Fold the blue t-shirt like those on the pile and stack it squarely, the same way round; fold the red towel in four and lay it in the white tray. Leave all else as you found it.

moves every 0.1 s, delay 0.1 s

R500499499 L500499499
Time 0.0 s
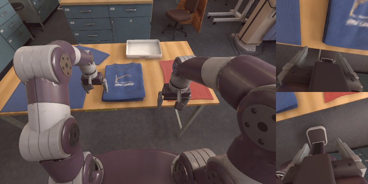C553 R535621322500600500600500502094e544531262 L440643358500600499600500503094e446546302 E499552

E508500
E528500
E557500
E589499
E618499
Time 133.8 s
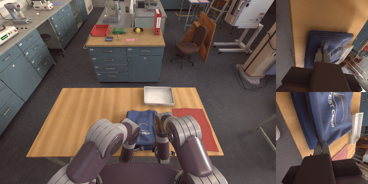C548 R531742334494577564500436577008e528631317 L486742333509577563494437578007e487629305 E500548

R500507494 L500507495
R500504496 L500504497501500501500
L500501498
hold
hold
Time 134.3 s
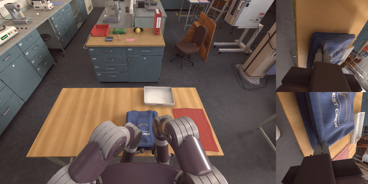C548 R531744333495576564499436577008e528634316 L486744332507576564495436577007e489632303 E500548

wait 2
R500501499 L500501499
R501503499 L501503499
R502504498 L502504498
R503504498 L503504498
R503503499 L503503499
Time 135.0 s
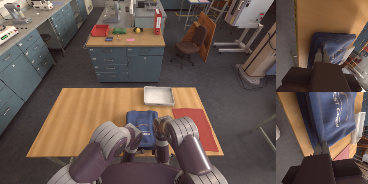C548 R532746333495577564499436577008e529635316 L486745332507577564495436577007e489633303 E500548

R502503499500500499514 L502503499500500500515
R501501498 L501501498
R500499497500500500530 L501499497500500499530
R500497496 L500498497
R500497495 L500497496
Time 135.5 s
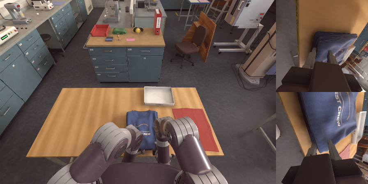C548 R532746332495577564499436577040e530637316 L487746331508576564494436577040e490634302 E500548

R500497495 L500497495
R500497495 L500497494
R500497494499500500500 L500498494498501500500
R499498493497500500503 L500498493497501499503
R499497490495500500500 L500497490495501498500
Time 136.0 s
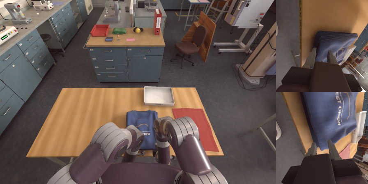C548 R532745330495577563499437577040e529636316 L487745329508578563495438578041e491633301 E500548

R500495487493500501500 L500495487493501497500
R500492487492500501500 L501493487491501497500
R500491488490499501500 L500491488489502497500
R499487490489499501500 L501487490488502497500
R499485493490499501500 L501485492488502497500
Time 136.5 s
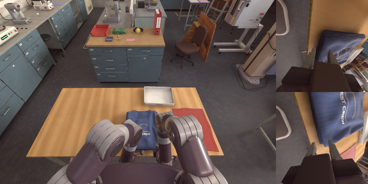C548 R532741324493587549499450587043e531627319 L488741323514587548494452588043e488623305 E500548

R499483495491500500500 L500484494489501498500
R499483496491500500500 L499483496490501499500
R500483498491500499500 L499483498491501501500
R500484499492500499500 L499483499492501502500
R500483500493500499500 L500483500493500502500
